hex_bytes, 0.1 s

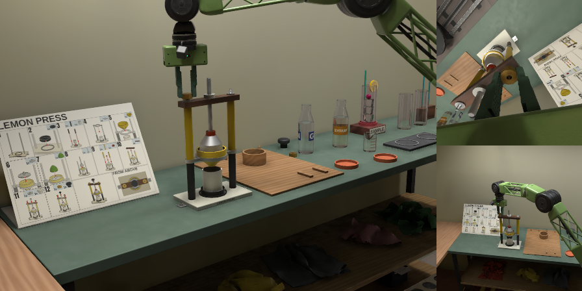R -91 234 1400, 0 100 0, -97 0 -23, 26. Base. Camera 536, -1 25 97, 100 3 0

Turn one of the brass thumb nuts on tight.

8008068008018009F9D55800800800
